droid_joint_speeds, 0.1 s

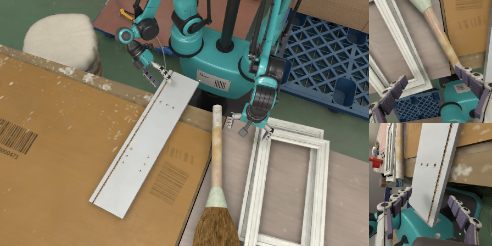R joints 37 7 152 46 107 -23, 313 -175 37, 18 72 -67, -4 -67 -74, 94. L joints 7 3 101 0 90 -7, 467 235 182, 0 0 -100, 0 -100 0, 116. Torso joints 7. Camera 1029 192 1320, -40 -14 -90, -38 92 2

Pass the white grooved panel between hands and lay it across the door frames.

[-0.30, 0.38, 0.53, 0.04, -0.20, 0.29, 0.33, 0.00, 0.00, 0.00, 0.00, 0.00, 0.00, 0.00, 0.000]
